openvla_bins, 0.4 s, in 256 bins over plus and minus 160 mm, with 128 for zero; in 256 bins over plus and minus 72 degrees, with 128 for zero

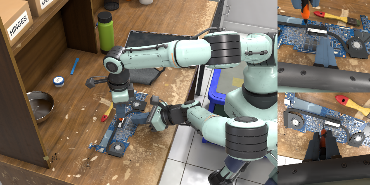R -62 65 1125, 0 71 70, -16 -69 71, 15. L -10 97 1193, -81 15 57, 35 -66 67, 0. Camera 925, -1 -71 -70

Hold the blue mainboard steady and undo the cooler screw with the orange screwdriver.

128 128 128 127 67 69 1 128 128 128 128 128 128 0
